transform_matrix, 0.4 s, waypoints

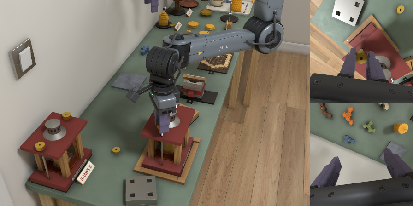R 218 -326 268, 0 0 -100, 0 100 0, 94. L 392 365 196, 0 0 -100, 0 -100 0, 26. Base. Camera 639 1112 869, -23 -76 -60, -96 29 0
right matrix: -1.000 0.000 0.000 0.218 0.000 1.000 0.000 -0.326 0.000 0.000 -1.000 0.268; gripper: 0.094
left matrix: 1.000 -0.001 0.001 0.392 -0.001 -1.000 0.002 0.365 0.001 -0.002 -1.000 0.196; gripper: 0.026
base: 0.000 0.000 0.000

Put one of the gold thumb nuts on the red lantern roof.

left matrix: 1.000 0.000 0.002 0.392 0.000 -1.000 0.002 0.366 0.002 -0.002 -1.000 0.185; gripper: 0.017
